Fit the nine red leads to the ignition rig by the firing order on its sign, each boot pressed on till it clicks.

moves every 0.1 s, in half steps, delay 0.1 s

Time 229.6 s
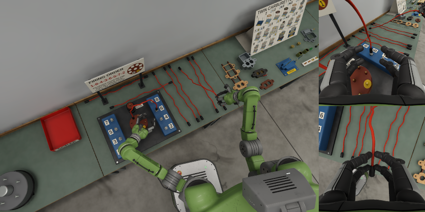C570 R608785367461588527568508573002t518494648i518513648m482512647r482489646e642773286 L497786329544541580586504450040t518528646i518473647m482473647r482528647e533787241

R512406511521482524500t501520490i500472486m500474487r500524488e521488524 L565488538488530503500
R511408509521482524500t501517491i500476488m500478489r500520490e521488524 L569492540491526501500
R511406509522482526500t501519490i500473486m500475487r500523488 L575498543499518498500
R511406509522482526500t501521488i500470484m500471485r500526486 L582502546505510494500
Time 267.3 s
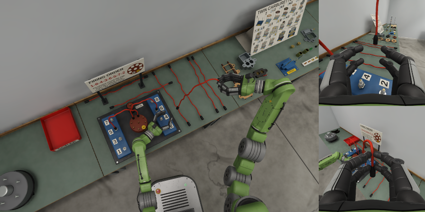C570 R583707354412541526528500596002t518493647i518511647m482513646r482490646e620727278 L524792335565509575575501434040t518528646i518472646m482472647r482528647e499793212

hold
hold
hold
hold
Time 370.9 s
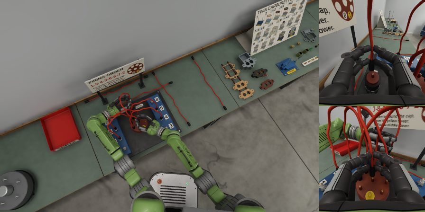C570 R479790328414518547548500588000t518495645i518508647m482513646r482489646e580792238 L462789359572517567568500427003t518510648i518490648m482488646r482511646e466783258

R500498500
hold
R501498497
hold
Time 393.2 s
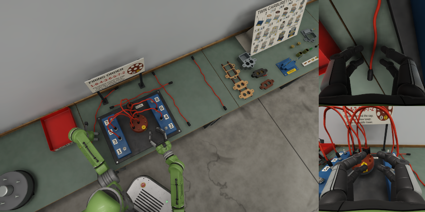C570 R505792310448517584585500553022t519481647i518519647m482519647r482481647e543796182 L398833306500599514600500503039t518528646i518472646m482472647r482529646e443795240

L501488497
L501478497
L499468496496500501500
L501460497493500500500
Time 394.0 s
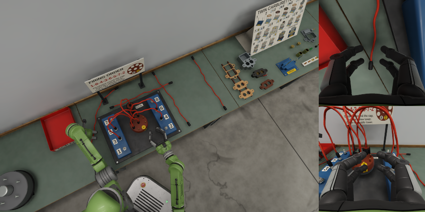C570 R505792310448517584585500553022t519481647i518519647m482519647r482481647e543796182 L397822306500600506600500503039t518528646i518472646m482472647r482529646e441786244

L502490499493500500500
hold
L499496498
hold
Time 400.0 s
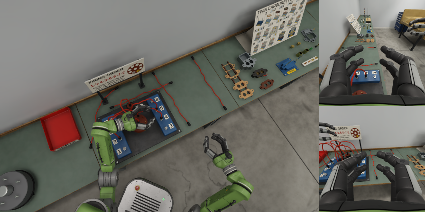C570 R571735293458526587590500544022t519481647i518519647m482519647r482481647e563774197 L495735320587526542544500410039t518528646i518472646m482472647r482528646e446775243

B484504576
B484505576
B485505575
B485505574
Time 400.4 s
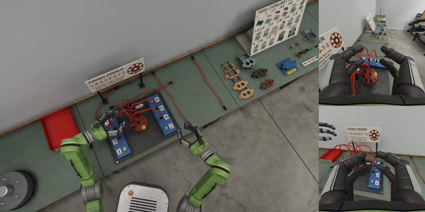C570 R537735303439526575577500563022t519481647i518519647m482519647r482481647e551774208 L457735311575526561563500423039t518528646i518472646m482472647r482528646e427775226

B486504570
B487504565
B488503559
B489503550
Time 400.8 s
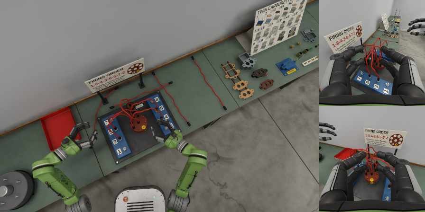C570 R504736306425526560562500578022t519481647i518519647m482519647r482481647e538774216 L424735297560526576578500438039t518528646i518472646m482472647r482528646e413775206

B492503539
B494503530
B496501519
hold
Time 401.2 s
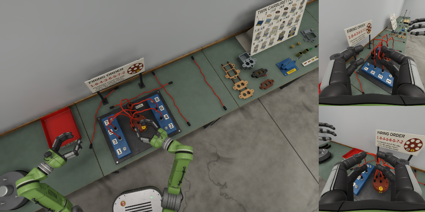C570 R487735304418526551553500585022t519481647i518519647m482519647r482481647e529774219 L408735286551526582585500447039t518528646i518472646m482472647r482528646e407775193

hold
hold
hold
hold
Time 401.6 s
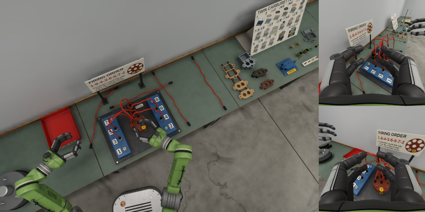C570 R487736304418526551553500585022t519481647i518519647m482519647r482481647e529774219 L408735286551526582585500447039t518528646i518472646m482472647r482528646e406775192

hold
L498526501486494505500e501504509
L496554508473488511500e505504514
L496564512469486514500e511496512
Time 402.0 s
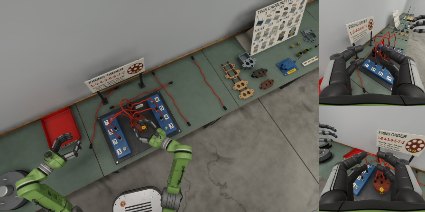C570 R486736304418526551553500585022t519481647i518519647m482519647r482481647e529774219 L407739286548533582587498450039t518528646i518472646m482472647r482528646e407776193

L495562511467486513500e512492511
L496562508467486513500
L494562509469486514500
L495562511469486514500
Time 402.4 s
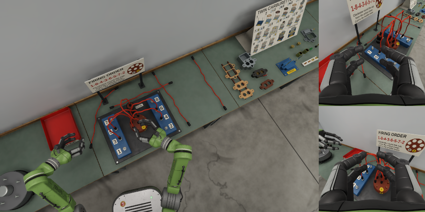C570 R486736304418526551553500585022t519481647i518519647m482519647r482481647e529774219 L406754289535556575592496460039t518528646i518472646m482472647r482528646e409775195

L495564511467486513500
L495564511467484513500
L495562511467484513500
L496562512470486513500
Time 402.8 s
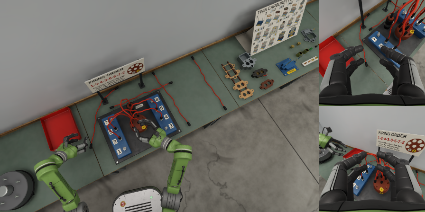C570 R486736304418526551553500585022t519481647i518519647m482519647r482481647e529774219 L404769291521576562596497472039t518528646i518472646m482472647r482528646e412773198

L495564513470486513500
L493564512467486513500
L495564511467486513500
L495564511470486513500
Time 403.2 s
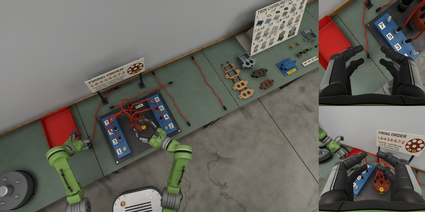C570 R486736304418526551553500585022t519481647i518519647m482519647r482481647e529774219 L402784294507590542598500482039t518528646i518472646m482472647r482528646e415770204

L496564512470486513500
L495564513469486514500
L493564512470486513500
L495568511473486511500
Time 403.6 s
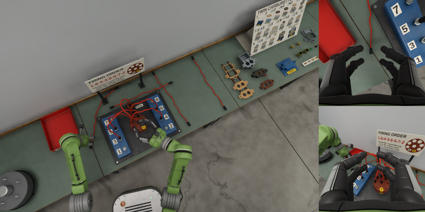C570 R486736304418526551553500585022t519481647i518519647m482519647r482481647e529774219 L401799297494598519599507492039t518528646i518472646m482472647r482528646e417768213

Re499498503 L496570508478488510500e506508542
L496566505481492508500
L498560504489496505500
L498544501495498503500
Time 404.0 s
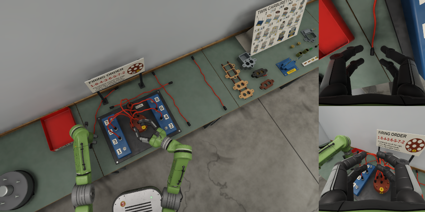C570 R486736304418526551553500585022t519481647i518519647m482519647r482481647e529774219 L400814298487599501599513498039t518528646i518472646m482472647r482528646e419768222

L501530497
L501514497
L501504497
hold
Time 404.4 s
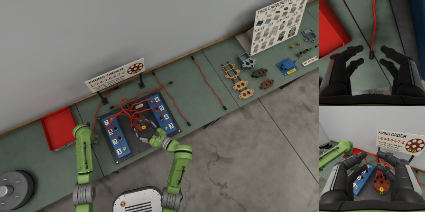C570 R486736304418526551553500585022t519481647i518519647m482519647r482481647e529774219 L399820298486599500599514499039t518528646i518472646m482472647r482528646e419770223

L499500498
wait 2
L498524497500502500500t500498500i500502500m500503500r500498501
L495550496502504499500t500496500i500505500m500505500r500496501
L493554497t500496500m500505500
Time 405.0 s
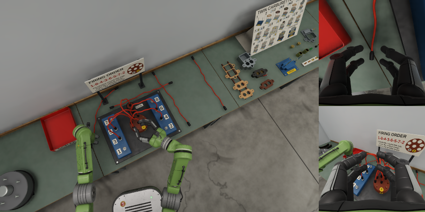C570 R486736304418526551553500585022t519481647i518519647m482519647r482481647e529774219 L399823298486599500599514498039t518527646i518473646m482473647r482528646e419772223

L492544498500502500500t500496500i500505500m500505500r500495500
L493532497t500496500i500505500m500505500r500494500
L498520497t500496500i500505500m500505500r500494500
L499510498t500496500i500505500m500505500r500494500
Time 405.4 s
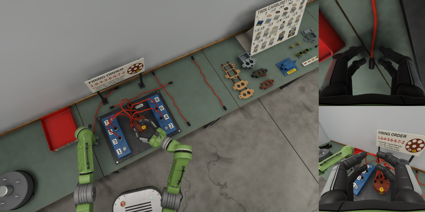C570 R486736304418526551553500585022t519481647i518519647m482519647r482481647e529774219 L398833298486599500599514496028t518522646i518478646m482479647r482523647e418776222

Lt500496500i500505500m500505500r500495500
Lt500496500i500505500m500505500r500495500
Lt500496501i500505500m500505500r500495500
Lt500497501i500505500m500505500r500496500
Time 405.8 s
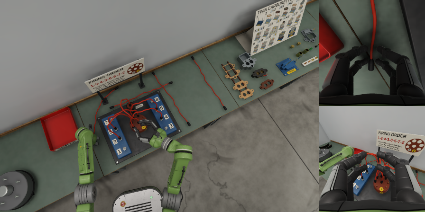C570 R487735304418526551553500585022t519481647i518519647m482519647r482481647e529774219 L398834299486599501599514496017t518517646i518484646m482484647r482517646e418776222

Lt500496501i500505500m500506500r500496500
Lt500495500i500505500m500501500r500495500
Lt500495500i500505500r500501500
Lt500495500i500505500r500501500
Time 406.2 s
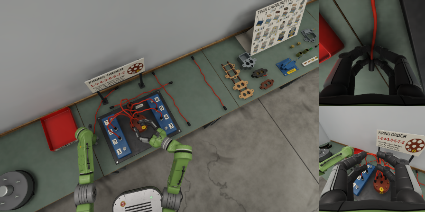C570 R487736304418526551553500585022t519481647i518519647m482519647r482481647e529774219 L398834299487599501599514496007t518512647i518490647m482487648r482513647e418776222

Lt500495500i500505500
Lt500495500i500505500
L499506496t500495500i500506499
Lt500494499i500507499
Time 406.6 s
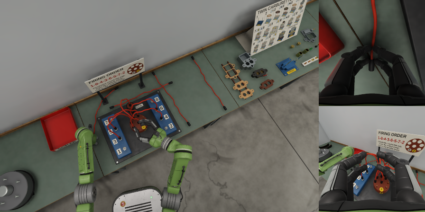C570 R487736304418526551553500585022t519481647i518519647m482519647r482481647e529774219 L398834299486599501599514496000t518508647i518493648m482486647r482514646e418776222

Lt500495497i500508496m500507497r500495498
Lt500486493i500521489m500520491r500482492
Li500521488m500520491r500481492
L498504497t500498497i500507494m500507496r500493496
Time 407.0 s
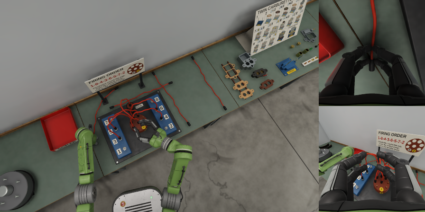C570 R487736304418526551553500585022t519481647i518519647m482519647r482481647e529774219 L398834299486599501599514496000t518507647i518493648m482489646r482513646e418777222

L499502496t500513499i500488498m500491500r500508500
L501500497t500521500i500479499m500483501r500515501
L501496497t500522501i500477500m500482501r500516501
L503490498t500519501i500485501r500516501
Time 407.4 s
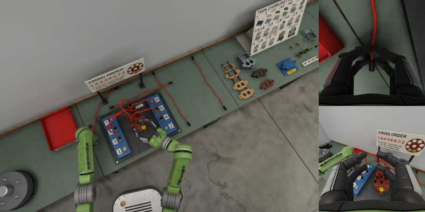C570 R486736304418526551553500585022t519481647i518519647m482519647r482481647e529774219 L398834299486599500599514496013t518515645i518486646m482483646r482517645e418776222

L505482497t500513500i500494500m500495500r500512500
L505468497t500504500r500503500
L505460497t500497500m500501500r500498500
L505456497t500494500r500496500
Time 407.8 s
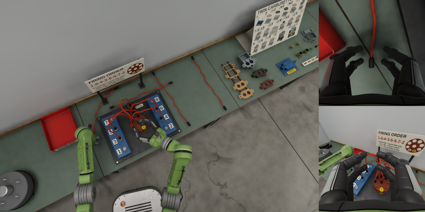C570 R486736304418526551553500585022t519481647i518519647m482519647r482481647e529774219 L398830299486599500599514497047t518534646i518472646m482471647r482533646e418775222

L503460498
L503472498r500498500
L502482496
hold
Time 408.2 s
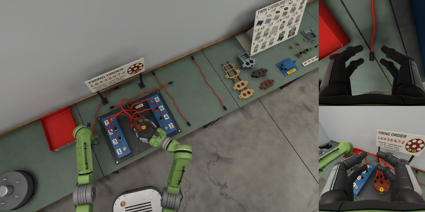C570 R486735304418526551553500585022t519481647i518519647m482519647r482481647e529774219 L399822298486599501599514497041t518529646i518472646m482472647r482529646e419771222

L499496498
hold
hold
L498524497i500501500m500502500r500499500
